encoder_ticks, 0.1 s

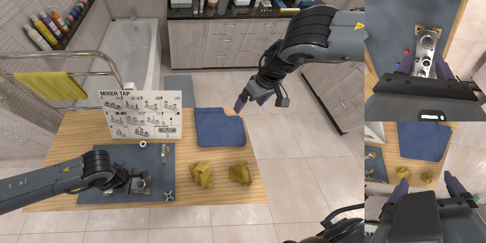R joints -24 131 25 116 -67 30 140, 421 -372 1204, 0 0 -100, 0 -100 0, 94. L joints 97 35 -122 122 -63 -9 -117, 357 166 965, 0 0 -100, -93 35 0, 55. Torso joints 760. Base. Camera 221 -23 1636, 46 -17 -87, -35 -94 0
1771,3536,2328,3371,1288,2386,3642,94,3151,2444,663,3442,1329,1942,717,55,760,0,0,2048

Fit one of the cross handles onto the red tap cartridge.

1771,3537,2329,3371,1288,2387,3642,94,3162,2537,654,3412,1327,1958,736,67,760,0,0,2048
